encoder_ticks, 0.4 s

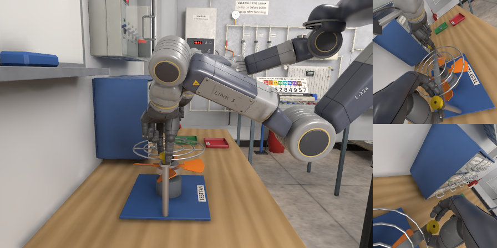R joints 12 72 -82 71 37 -106 111, 577 -112 167, 1 1 -100, 52 -85 0, 33, tips 14 23 125, 24 71 126, 7 71 125, -9 40 66, -21 39 60. L joints -5 48 15 67 26 -105 -72, 571 123 166, 0 1 -100, -27 96 0, 33, tips 15 -23 124, 24 -71 125, 7 -71 126, -10 -41 66, -22 -39 59. Torso joints 536. Base. Camera 521 693 359, 1 -98 -21, -100 -1 2
2183,2873,1110,2853,2464,846,3311,33,14,23,125,24,71,126,7,71,125,-9,40,66,-21,39,60,1990,2591,2215,2807,2346,857,1234,33,15,-23,124,24,-71,125,7,-71,126,-10,-41,66,-22,-39,59,536,0,0,2048

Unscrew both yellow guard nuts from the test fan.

2006,2943,1107,2472,2681,734,3666,21,15,29,125,24,64,126,7,66,126,-9,40,66,-21,40,60,2042,2789,2086,2426,2404,733,769,23,15,-27,124,24,-65,125,7,-64,125,-10,-41,65,-21,-39,59,536,0,0,2048
